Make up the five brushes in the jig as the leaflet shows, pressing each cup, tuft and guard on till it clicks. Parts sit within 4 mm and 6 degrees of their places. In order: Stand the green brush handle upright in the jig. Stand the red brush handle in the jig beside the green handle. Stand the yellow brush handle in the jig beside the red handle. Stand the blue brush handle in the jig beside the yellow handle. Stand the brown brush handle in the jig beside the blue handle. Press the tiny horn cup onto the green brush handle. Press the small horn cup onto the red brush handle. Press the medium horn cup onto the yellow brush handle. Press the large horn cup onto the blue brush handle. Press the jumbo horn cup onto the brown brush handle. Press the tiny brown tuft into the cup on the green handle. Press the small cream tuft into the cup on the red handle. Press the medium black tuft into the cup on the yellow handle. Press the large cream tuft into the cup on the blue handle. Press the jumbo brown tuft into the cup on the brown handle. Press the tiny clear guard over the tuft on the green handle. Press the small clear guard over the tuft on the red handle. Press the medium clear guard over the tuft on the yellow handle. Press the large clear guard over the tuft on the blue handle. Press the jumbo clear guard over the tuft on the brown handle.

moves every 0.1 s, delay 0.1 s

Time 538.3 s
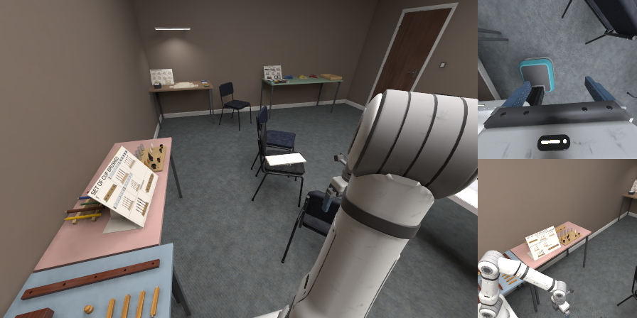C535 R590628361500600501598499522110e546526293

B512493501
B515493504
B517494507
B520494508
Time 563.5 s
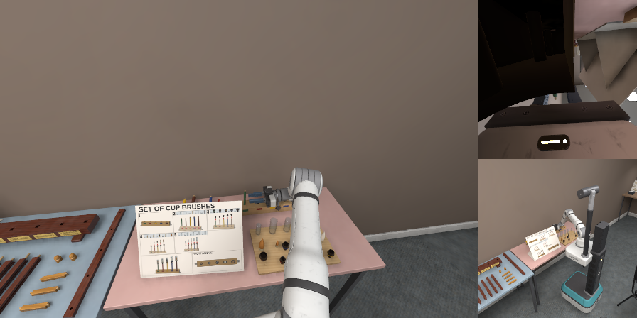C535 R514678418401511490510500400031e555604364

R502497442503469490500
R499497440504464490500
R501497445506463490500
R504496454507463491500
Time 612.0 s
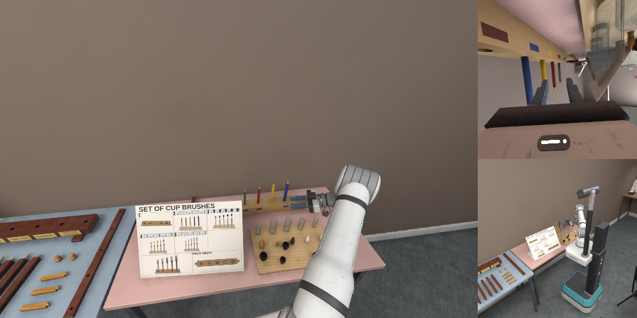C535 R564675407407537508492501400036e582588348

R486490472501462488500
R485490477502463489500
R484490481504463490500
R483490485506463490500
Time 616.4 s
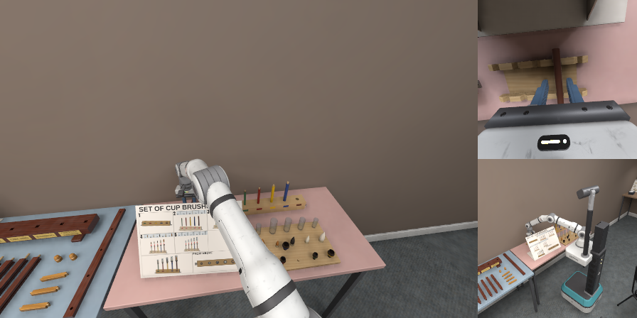C535 R436690414501599486400500493036e480593351

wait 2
R500509500
R499518500
R498524499
R498523500
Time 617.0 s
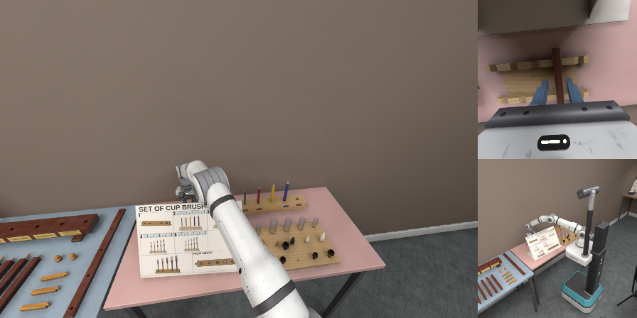C535 R435694414501599486400500493036e479597351

R500518499
R500511500
R500504500
hold
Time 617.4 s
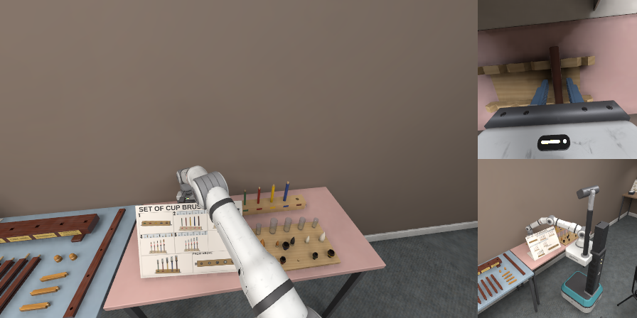C535 R435701414501599486400500493036e478600352

hold
R500499500500500500464
hold
hold
hold
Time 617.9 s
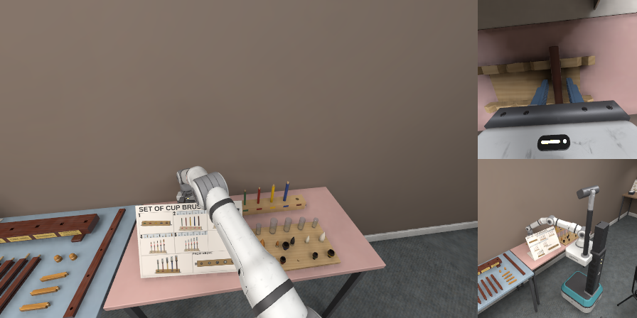C535 R435701414501599486400500493034e478601352

hold
hold
hold
hold
R502487499
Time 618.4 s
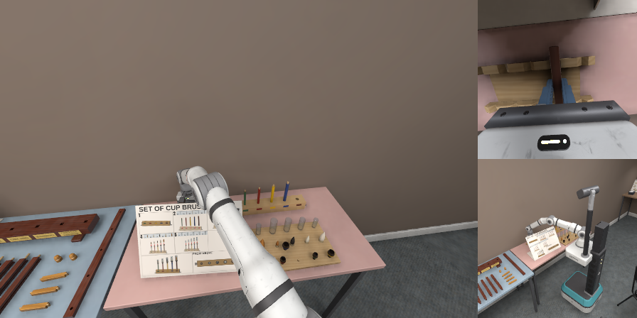C535 R435701414501599486400500493016e478601352

R504475498
R512467497502505500500
R521470495503512500500
R529476495506522499500
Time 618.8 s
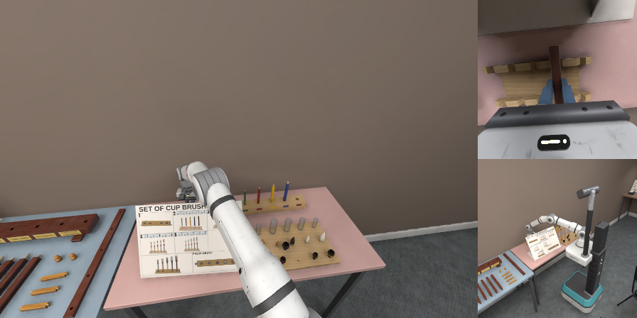C535 R437693413501599487400500495016e480593351

R533482495509531498500
R536486494511535497500
R539488494511536495500
R540490494510536494500
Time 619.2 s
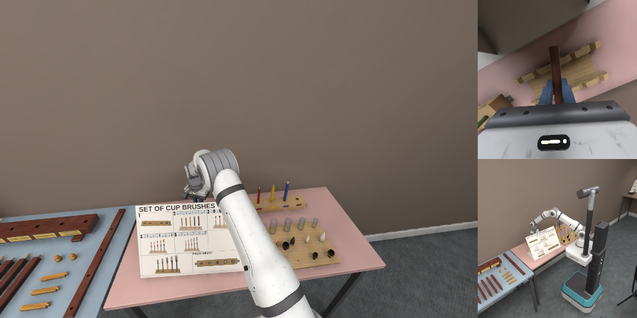C535 R450685411499600499406500533016e487574346

R539491494509537492500
R538491493508537491500
R539491493507537490500
R539491492506537490500
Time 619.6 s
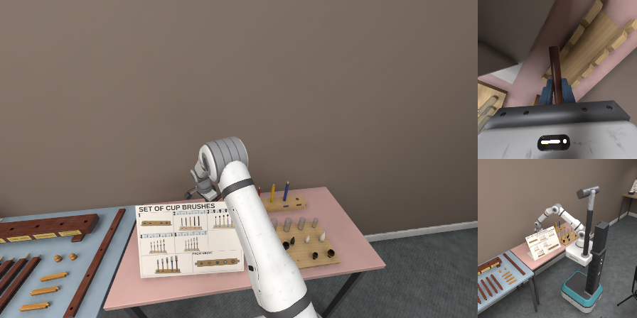C535 R468681408513599510439500580016e493562341

R539490492504537489500
R539490490503537488500
R539490490502537488500
R539490489500537488500
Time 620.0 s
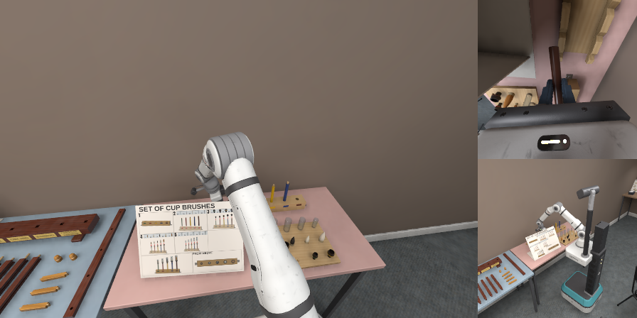C535 R484677405531595504487500599016e496560341

R538490489498537488500
R537490488497537488500
R537490487496536489500
R540489485494536490500
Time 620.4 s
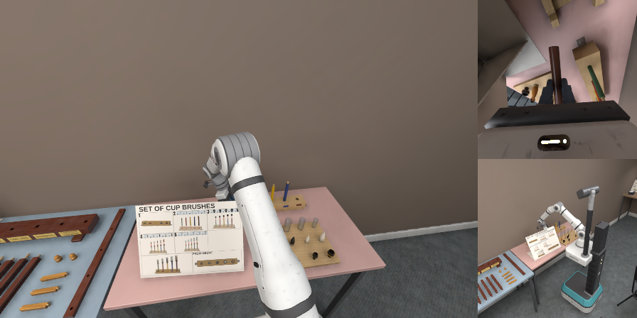C535 R499673400542589483538500593016e502563345

R543488485493537491500
R544489486492537491500
R543489487491536492500
R540490488490536494500
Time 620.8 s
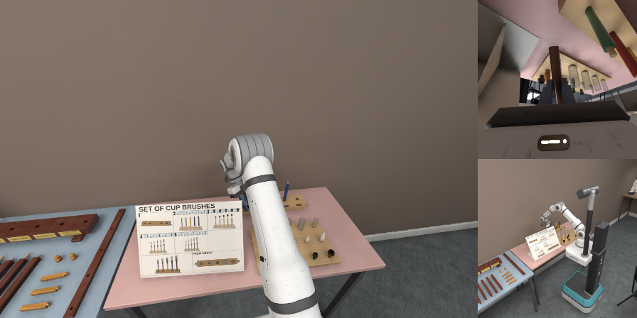C535 R516669394536581454579500562016e513566351

R537490490489536495500
R535492492489536497500
R533493494489537498500
R531493495489537499500
